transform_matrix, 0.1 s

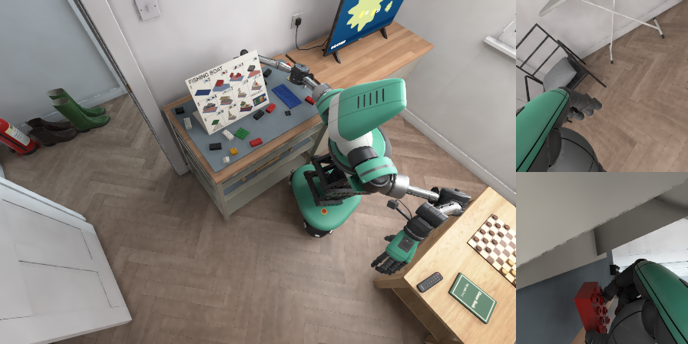R 638 -614 58, 59 -23 -78, 53 83 15, 19, tips 13 21 124, 16 66 126, 7 44 66, -10 42 58, -22 41 53. L 245 500 205, 0 1 -100, -77 -64 0, 96, tips 15 12 123, 21 -106 124, 4 -106 125, -13 -107 122, -28 -104 102. Base. Camera 744 503 1054, -16 -44 -88, -97 26 4
right matrix: -0.609 0.534 0.586 0.638 0.504 0.831 -0.235 -0.614 -0.612 0.152 -0.776 0.058; gripper: 0.019; thumb: 0.013 0.021 0.124; index: 0.016 0.066 0.126; middle: 0.007 0.044 0.066; ring: -0.010 0.042 0.058; little: -0.022 0.041 0.053
left matrix: 0.638 -0.770 -0.005 0.245 -0.770 -0.638 0.010 0.500 -0.011 -0.003 -1.000 0.205; gripper: 0.096; thumb: 0.015 0.012 0.123; index: 0.021 -0.106 0.124; middle: 0.004 -0.106 0.125; ring: -0.013 -0.107 0.122; little: -0.028 -0.104 0.102
base: 0.000 0.000 0.000

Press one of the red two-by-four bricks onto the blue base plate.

right matrix: -0.619 0.537 0.574 0.627 0.509 0.830 -0.228 -0.619 -0.599 0.150 -0.787 0.080; gripper: 0.004; thumb: 0.014 0.027 0.123; index: 0.016 0.060 0.124; little: -0.021 0.041 0.052
